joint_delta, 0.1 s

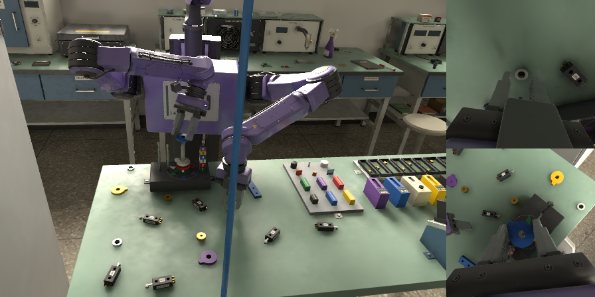R joints 123 12 92 126 58 128 97, 305 -16 185, 43 -26 -87, -53 -85 -1, 43. L joints 121 39 54 113 -50 -80 65, 452 144 37, 0 0 -100, -36 -93 0, 35. Torso joints 621. Base. Camera 1261 72 698, -86 4 -51, 1 100 5

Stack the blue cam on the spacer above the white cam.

R502501501502505506502490 L497498501500495507499500 T499 B500500500
